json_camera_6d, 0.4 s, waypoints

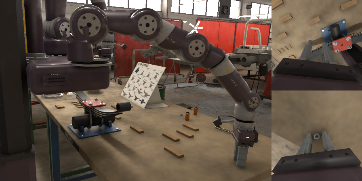R 373 250 853, -3 98 20, 17 -20 96, 33. L -151 -102 1266, -3 98 20, -3 20 -98, 32. Base. Camera 425, 2 -98 -20
{"right": {"position": [0.373, 0.250, 0.853], "rotation": [-0.984, -0.061, 0.166, 0.175, -0.197, 0.965], "gripper": 0.033}, "left": {"position": [-0.151, -0.102, 1.266], "rotation": [0.999, 0.036, -0.027, -0.034, 0.199, -0.979], "gripper": 0.032}, "base": [0.000, 0.000, 0.000]}

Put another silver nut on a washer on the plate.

{"right": {"position": [0.373, 0.253, 0.853], "rotation": [-0.984, -0.059, 0.168, 0.177, -0.198, 0.964], "gripper": 0.033}, "left": {"position": [-0.151, -0.102, 1.266], "rotation": [0.999, 0.035, -0.027, -0.034, 0.198, -0.980], "gripper": 0.032}, "base": [0.000, 0.000, 0.000]}
